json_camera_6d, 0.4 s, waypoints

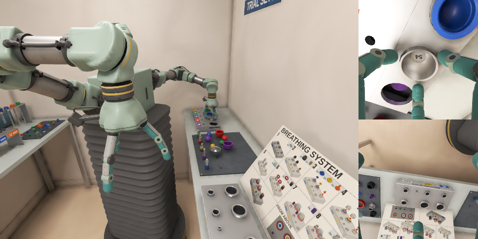R -110 94 425, 5 92 39, 31 -39 87, 142, tips 0 -82 147, 71 41 147, -71 41 147. L 241 -19 1379, 5 92 39, 48 -36 80, 59, tips 0 37 147, 33 -19 147, -32 -19 147. Base. Camera 583, -5 -92 -39
{"right": {"position": [-0.110, 0.094, 0.425], "rotation": [-0.949, -0.077, 0.306, 0.312, -0.387, 0.868], "gripper": 0.142, "thumb": [0.000, -0.082, 0.147], "index": [0.071, 0.041, 0.147], "middle": [-0.071, 0.041, 0.147]}, "left": {"position": [0.241, -0.019, 1.379], "rotation": [-0.876, -0.148, 0.460, 0.480, -0.365, 0.798], "gripper": 0.059, "thumb": [0.000, 0.037, 0.147], "index": [0.033, -0.019, 0.147], "middle": [-0.032, -0.019, 0.147]}, "base": [0.000, 0.000, 0.000]}

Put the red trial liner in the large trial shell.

{"right": {"position": [-0.111, 0.094, 0.425], "rotation": [-0.949, -0.078, 0.306, 0.311, -0.387, 0.868], "gripper": 0.142, "thumb": [0.000, -0.082, 0.147], "index": [0.071, 0.041, 0.147], "middle": [-0.071, 0.041, 0.147]}, "left": {"position": [0.242, -0.032, 1.311], "rotation": [-0.945, -0.080, 0.316, 0.322, -0.384, 0.865], "gripper": 0.066, "thumb": [0.000, 0.041, 0.147], "index": [0.036, -0.021, 0.147], "middle": [-0.036, -0.021, 0.147]}, "base": [0.000, 0.000, 0.000]}
